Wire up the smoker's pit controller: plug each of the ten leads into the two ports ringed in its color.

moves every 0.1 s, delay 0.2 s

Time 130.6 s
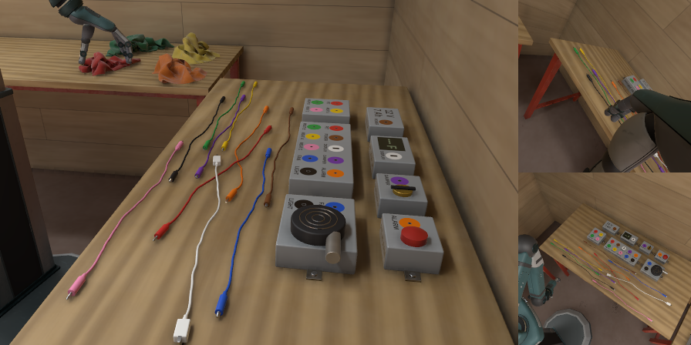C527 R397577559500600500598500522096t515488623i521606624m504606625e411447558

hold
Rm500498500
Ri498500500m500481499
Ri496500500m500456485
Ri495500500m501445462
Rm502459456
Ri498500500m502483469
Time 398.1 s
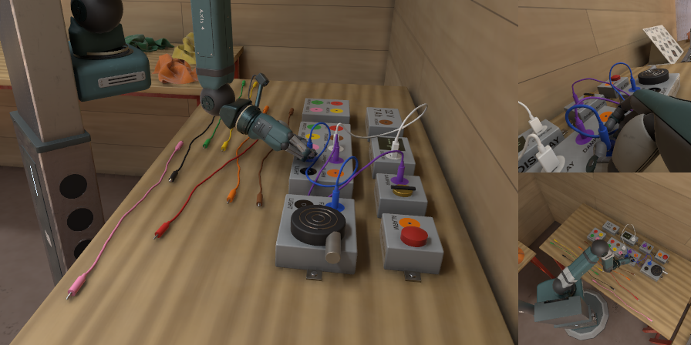C527 R527605475584553515521495402010t518529606i518565608m507544573e465494501

hold
hold
R499497500501501499500
R499493499502501498500
R499490498503502497500
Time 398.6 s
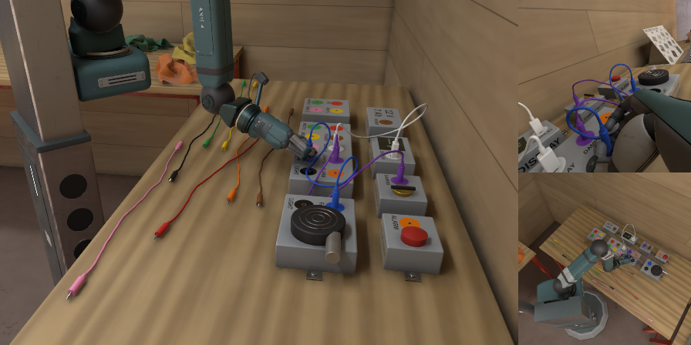C527 R527604475584552515521495402010t518529606i518565608m507544574e465493501

R499489497504503497500
R499491498503502497500
R499494498502502498500
R500496499
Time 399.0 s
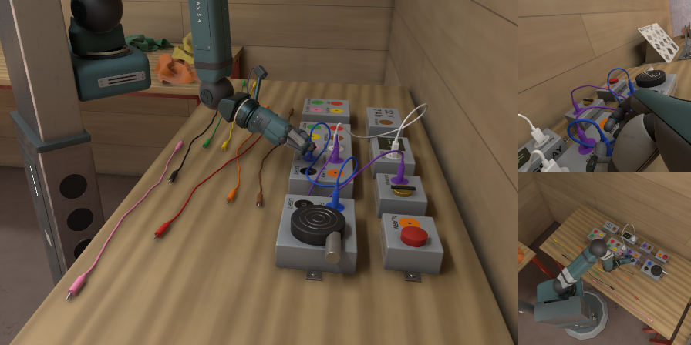C527 R527600474586548515517499402010t518529606i518565608m507544574e463491502

hold
R500500500500500500500
Rt500505500i501495500
hold
Ri500495500
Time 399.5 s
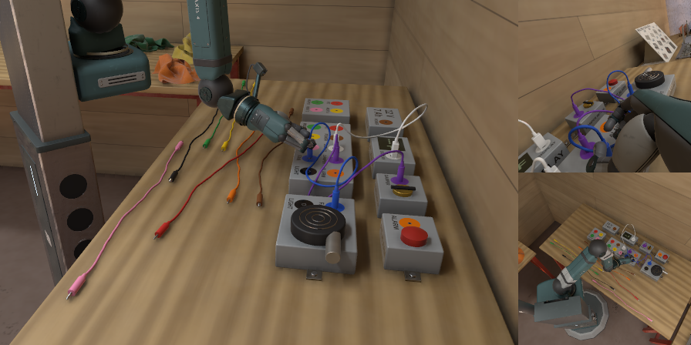C527 R527599474587547514516500401010t518529606i518565608m507544574e462490502

Ri500495500
Ri500495500
Rt500502500i501495500
Rt500503500i501495500
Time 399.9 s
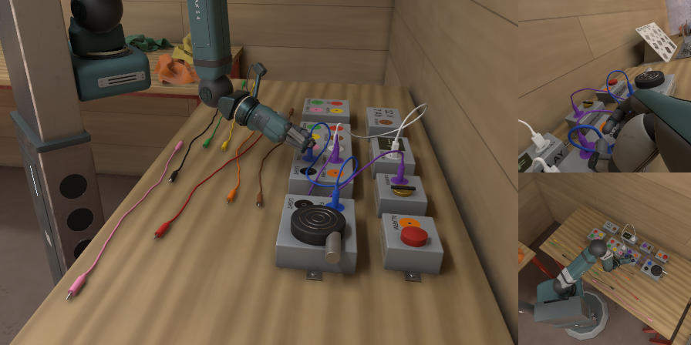C527 R527599474587547514516500401002t518534606i518559608m507544574e462490502

Rt500503500i501495500
Rt500500499i500499499
Rt500505497i501495497m500500498
Rt501511494i502490494m500500497
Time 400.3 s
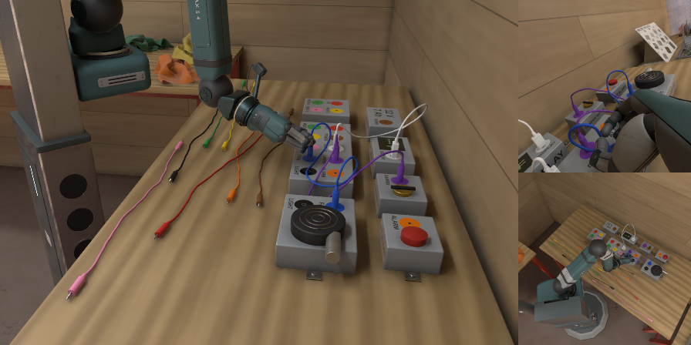C527 R527599474587547514516500401000t518536607i519553608m507544574e462490502

Rt501513493i502488493m500500497
Rt501514492m500500497
R502502502i503487492m500500497
R503504503500499500500t502515491i503487491m500500497
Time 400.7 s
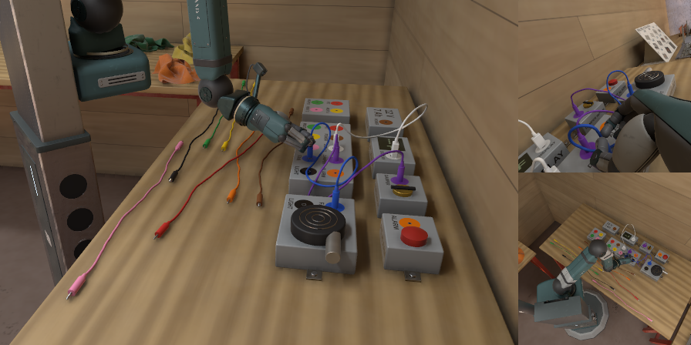C527 R527598474587547514516500401000t518536607i519553608m507544571e462490502

R502506503i503486491m500500497
R501508502t501515491m500500497
R500508501t501514493m500500497
R499508500m500500497
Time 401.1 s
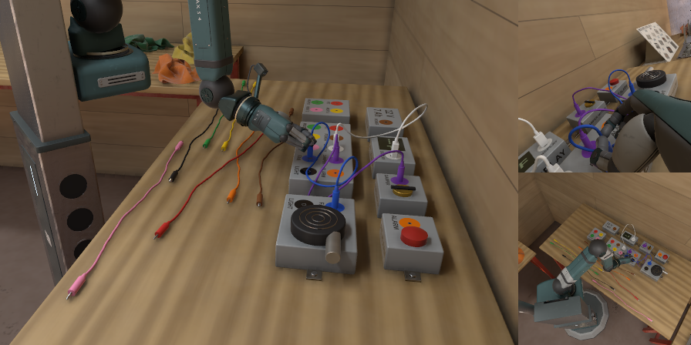C527 R528599475587547515517499401000t519537605i519552607m507544568e463490502

R500509501
Rm500501498
R500510502
R499510502
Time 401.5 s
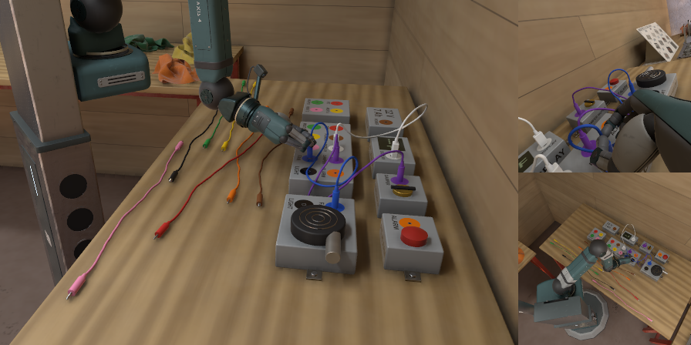C527 R528599475587546515517499401000t519537605i519552607m507544564e464491502

R499509501
R499509501
hold
hold
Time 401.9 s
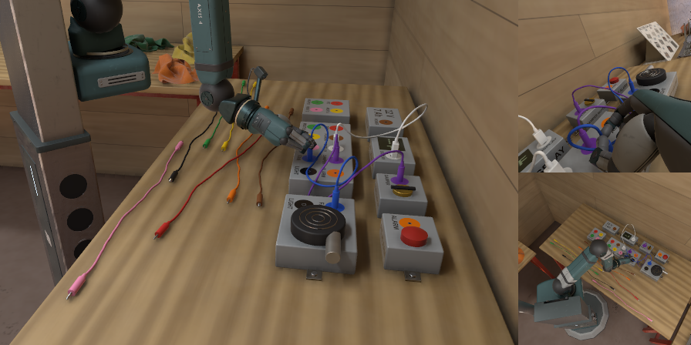C527 R528600475587546515517499402000t519537605i519552607m507545563e464492502

R499505501
R500501501i503488492
R500501500t500509496i501493495m500500502
Rt500499501i500505499m500499507
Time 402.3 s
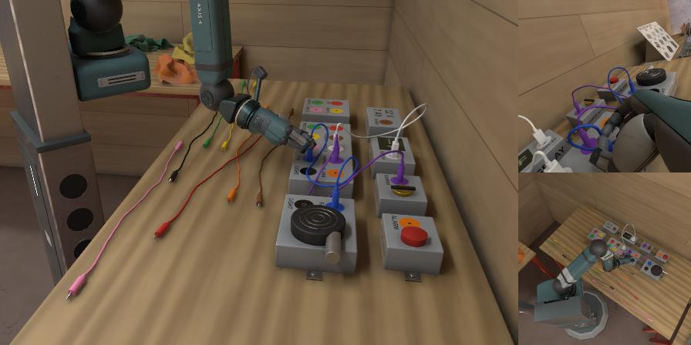C527 R528600475587547515517499402000t519537605i519552607m507545563e464492502

Rt499492502i498512500m500499506
Rt499490503i498513501m499499508
Rt499491502
Rt500497499i500503500
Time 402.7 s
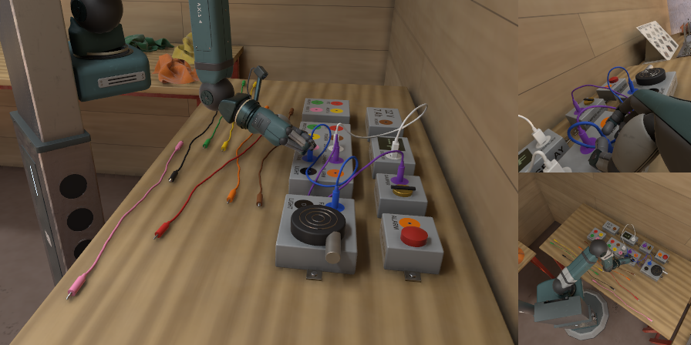C527 R527601475587547515517500401003t518533607i518560607m507544569e464492502

Rm500500502
Rt500501499
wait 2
R494495499500501500500
R488490498500502500500
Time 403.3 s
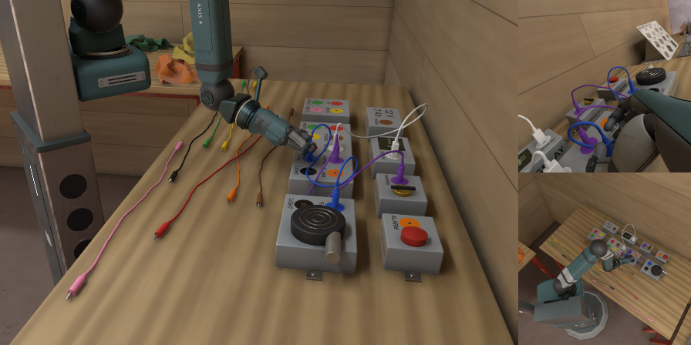C527 R528601475587547515517500402011t518529606i518565608m506543574e464492502

R482481498499502501500
R481475497498501503500t500498500i500502500
R487477498493498509500
R495483499487493515500
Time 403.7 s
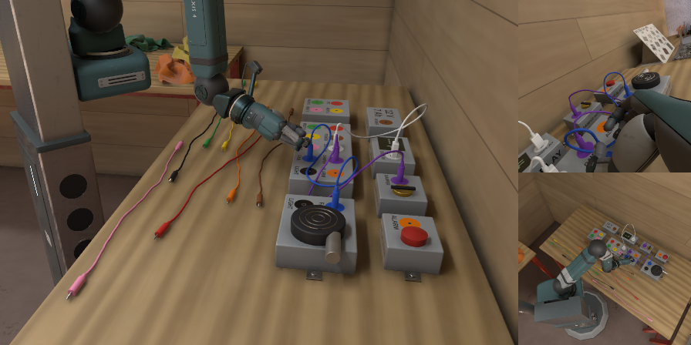C527 R523596474587548513515499401010t518529606i518565608m506543574e460487503

R500487499483489520500
R502489500482486522500
R503489501482485522500
R503489501482483522500
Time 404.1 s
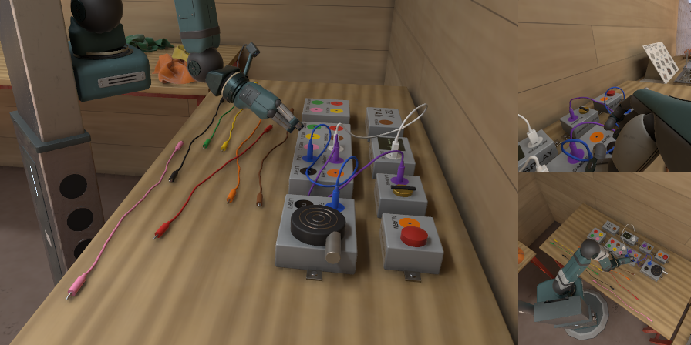C527 R519589473575565511525487404013t518527606i518567608m506543574e450476507

R503489500483483521500
R504489500483482521500
R504489501484481521500
R504489501484480520500
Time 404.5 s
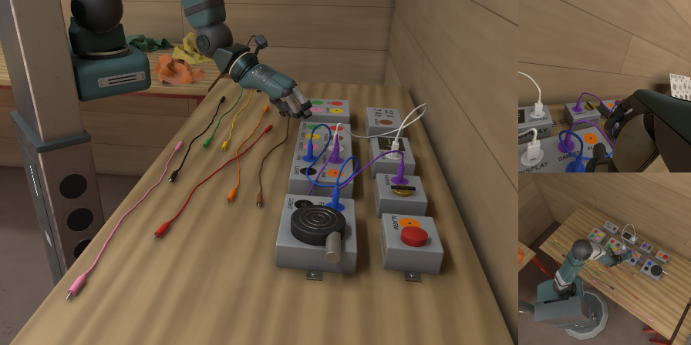C527 R519586473549587505553476419013t518527606i518567608m506543574e443469513

R504488501484479519500
R504489501485478519500
R504488501486478518500
R504489501487479517500
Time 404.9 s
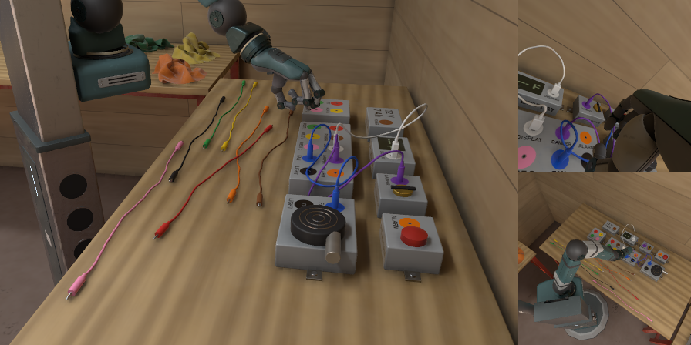C527 R520581473521597493580479444013t518527606i518567608m506543574e438466517

R503491501489482514500
R502493501491484511500
R502494501493488509500
R502496501496491506500
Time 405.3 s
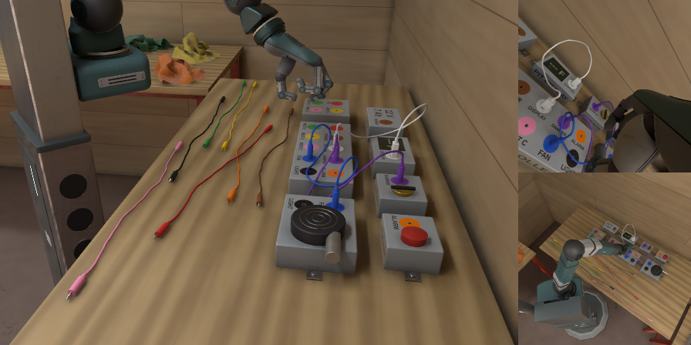C527 R520577473502597478596492474013t518527606i518567608m506543574e436465519

R501498501498495503500
hold
R500500500500500500500
hold
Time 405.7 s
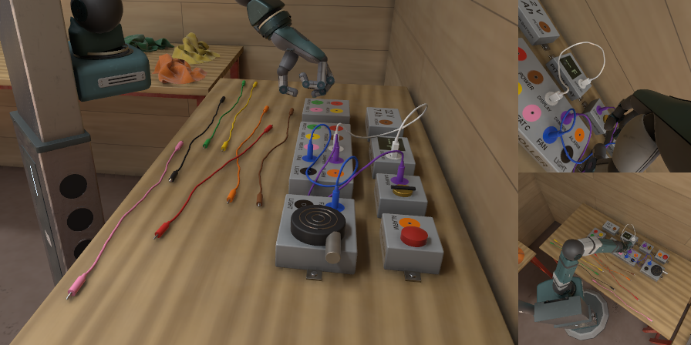C527 R521575473496595470599500488013t518527606i518567608m506543574e436465520

hold
B492500500
B479500500
B464500500
B453500500
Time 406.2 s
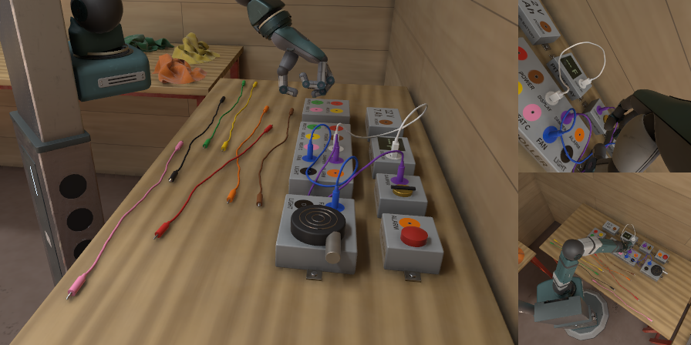C527 R521575472496595470599500488013t518527606i518567608m506543574e436465519

B444500500
B440500500
B439500500
B442500500
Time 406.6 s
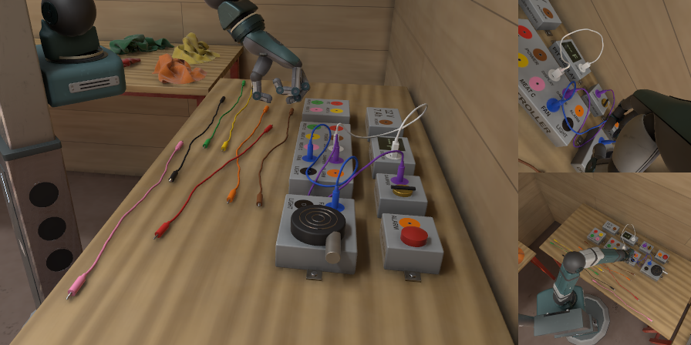C527 R505575461496595470599500488013t518527606i518567608m506543574e421465508

B450500500
B462500500
B475500500
B489500500
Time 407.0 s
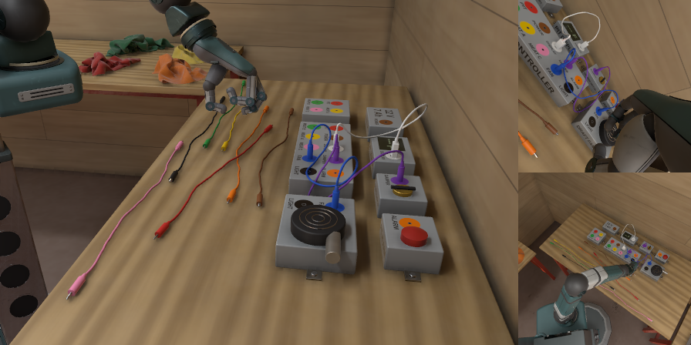C527 R486575446497595470599500488013t518527606i518567608m506543574e401465494

hold
hold
hold
hold
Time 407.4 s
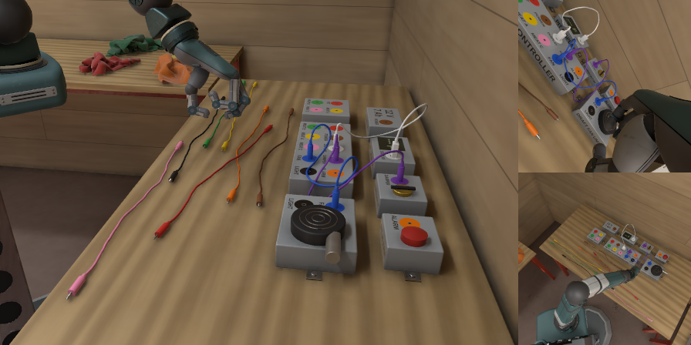C527 R481575443496595470599500488013t518527606i518567608m506543574e396465490

hold
hold
R503509502500499501500t499494500i499506500
R506520505500497502500t497485506i497517508
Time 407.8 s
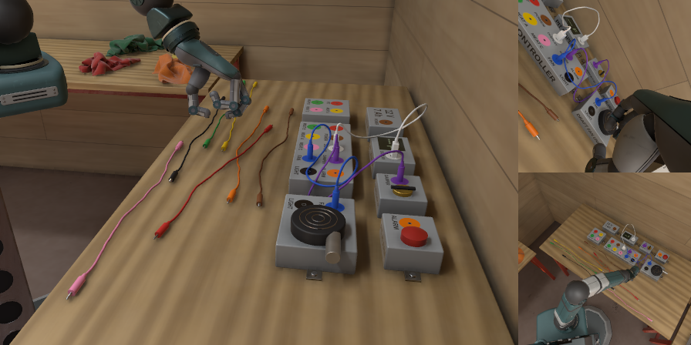C527 R481575443496595470599500488013t518527606i518567608m506543574e396465490

R511532508500495504500t498481514i497525517
R514539509500494505500t499476517i499523516
R514541510500493505500t502480511
R513539510499494504500t501487504i501506501
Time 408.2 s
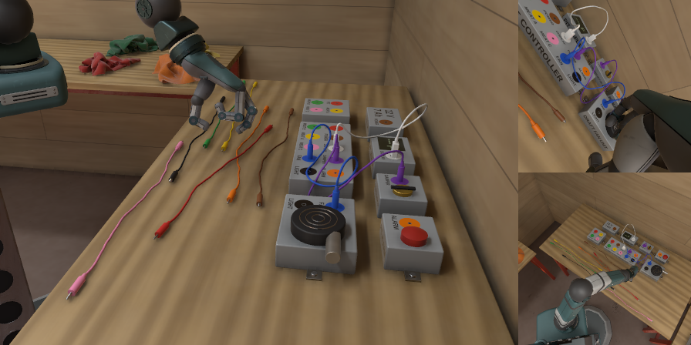C527 R483583445494595470600503492035t516514613i515584618m506543574e402468488

R510531509499495502500t499495500
R507521507500497501500
R504511504
hold
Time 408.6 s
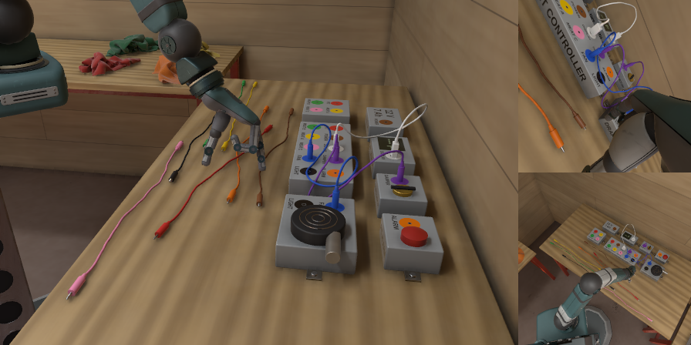C527 R488598448491595469600509500062t516494625i515599626m506543574e414476484

hold
hold
R501506501
R502514501500499500500
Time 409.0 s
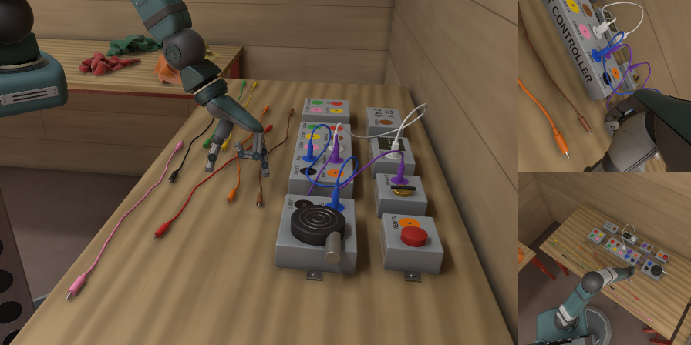C527 R489601449491595469600510501063t515494624i515600625m506543574e416478484

R503519501
R503520501
R502520501
R501519500
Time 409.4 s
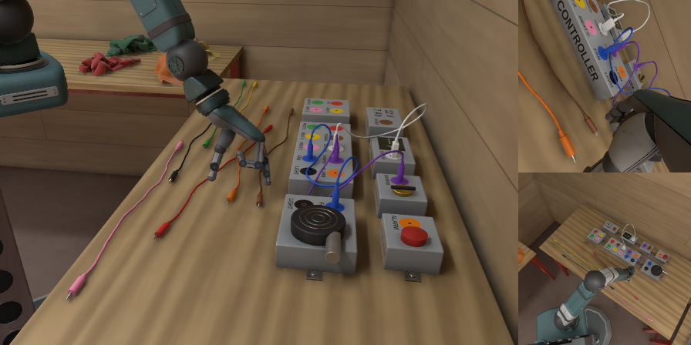C527 R490607449491595469600510502063t515494624i515600625m506543574e419481483

R501515500
R500509500500500500500
R496504501
R491501501
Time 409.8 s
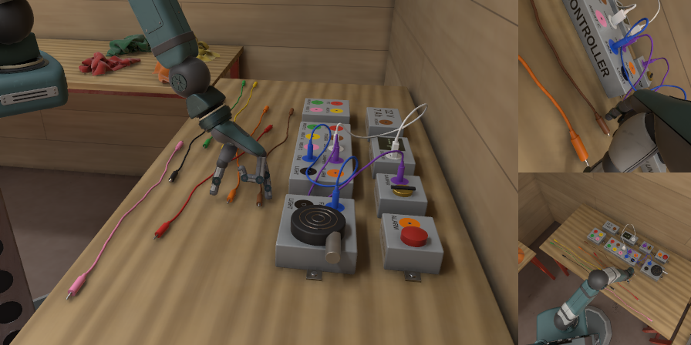C527 R491614449491595469599510502063t515494624i515600625m506543574e423486481

R489499501500501500500
R489499501
R493500500
hold
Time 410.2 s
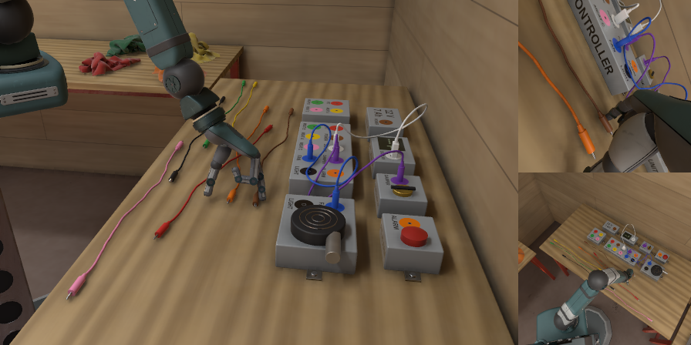C527 R487615450491595469600510501063t515494624i515600625m506543574e423486481

hold
hold
R500494500
R501487500
R503481501500501498500
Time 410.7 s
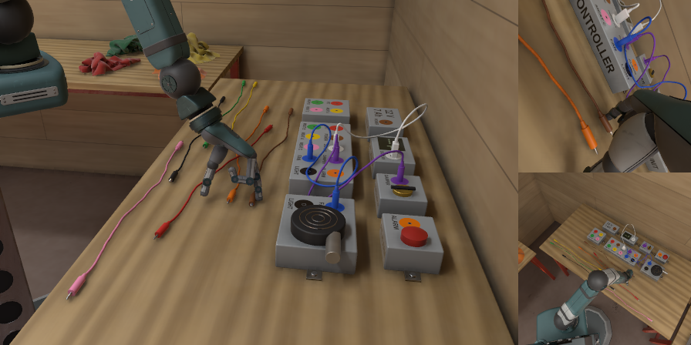C527 R486615450491595469600510501063t515494624i515600625m506543574e422485481

R505480503500502496500t500506500i500493500
R507488504500502494500t500511499i500487496
R507499504500502493500t500511495i500489494
R504503503500502495500t500511490i500487483
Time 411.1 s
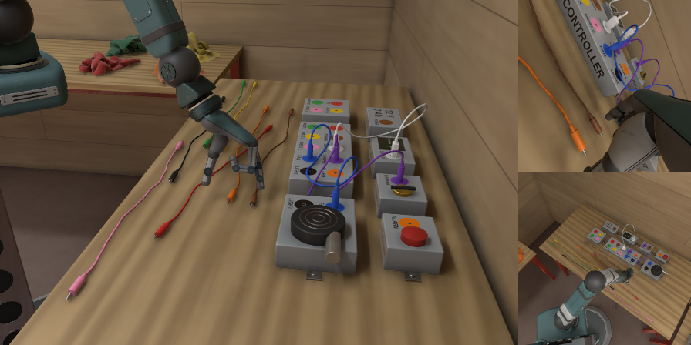C527 R487608450493595469600507500060t515495625i515598626m506543574e419481483

Rt501512484i501489486
Rt501511487i501490490
Rt501512491i501490497
Rt501510496i501489499
